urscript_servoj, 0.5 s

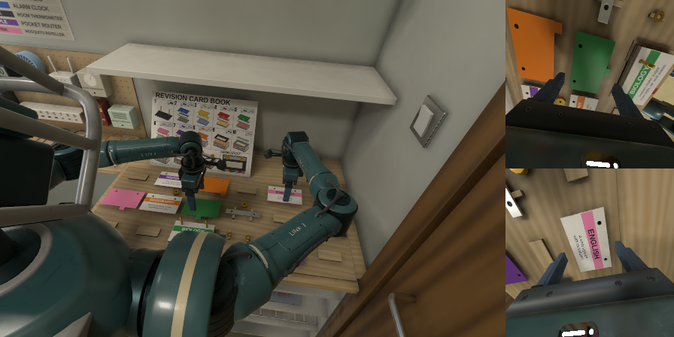R joints 82 49 -86 65 -94 85 -73, 558 -391 56, 0 0 -100, 100 -3 0, 88. L joints 81 -3 -85 71 -100 93 -18, 458 -89 77, -1 0 -100, -100 2 1, 88. Torso joints 346. Base. Camera -96 -286 700, 76 3 -65, 9 -99 6
servoj([1.4225, 0.8627, -1.5040, 1.1316, -1.6366, 1.4886, -1.2709]) # right
rq_move(50) # right
servoj([1.4172, -0.0523, -1.4813, 1.2417, -1.7410, 1.6151, -0.3091]) # left
rq_move(50) # left
set_torso([0.346])
set_base([0.000, 0.000, 0.0000])

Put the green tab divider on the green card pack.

servoj([1.3819, -0.0536, -1.5112, 1.2203, -1.7713, 1.5706, -0.3249]) # left
set_base([0.000, 0.000, -0.0001])
